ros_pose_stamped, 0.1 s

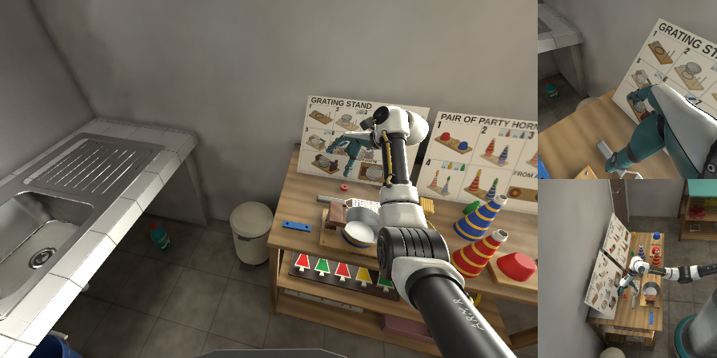R 666 -232 172, -9 41 -91, 98 22 0, 96, tips 15 -13 123, 24 106 124, 6 106 125, -10 40 66, -21 39 60. Base. Head -1 43. Camera 92 -5 657, 71 -1 -70, -1 -100 0
pose: {position: {x: 0.6657, y: -0.2320, z: 0.1715}, orientation: {x: -0.611, y: -0.761, z: -0.137, w: 0.168}}
gripper: {position: 0.0960}
thumb: {thumb_x: 0.0152, thumb_y: -0.0126, thumb_z: 0.1227}
index: {index_x: 0.0237, index_y: 0.1062, index_z: 0.1241}
middle: {middle_x: 0.0064, middle_y: 0.1064, middle_z: 0.1251}
ring: {ring_x: -0.0097, ring_y: 0.0399, ring_z: 0.0662}
little: {little_x: -0.0209, little_y: 0.0392, little_z: 0.0596}
base: {forward: 0.0000, left: 0.0000, turn_left: 0.000}
head: {pan: -0.010, tilt: 0.742}

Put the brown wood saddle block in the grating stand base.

pose: {position: {x: 0.6660, y: -0.2313, z: 0.1713}, orientation: {x: -0.612, y: -0.760, z: -0.138, w: 0.169}}
thumb: {thumb_x: 0.0153, thumb_y: -0.0125, thumb_z: 0.1227}
index: {index_x: 0.0236, index_y: 0.1058, index_z: 0.1244}
middle: {middle_x: 0.0064, middle_y: 0.1066, middle_z: 0.1251}
ring: {ring_x: -0.0098, ring_y: 0.0399, ring_z: 0.0659}
little: {little_x: -0.0207, little_y: 0.0393, little_z: 0.0597}
base: {forward: 0.0004, left: -0.0004, turn_left: -0.002}
